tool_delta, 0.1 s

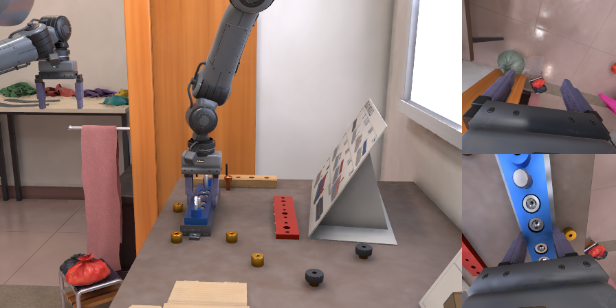R -72 425 1189, 0 100 0, -100 0 6, 52. L -482 217 1406, 0 100 0, -100 0 -5, 94. Base. Camera 466, 0 25 97, 100 0 0

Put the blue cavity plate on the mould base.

R500500500500500500515 L500500500 B500500500
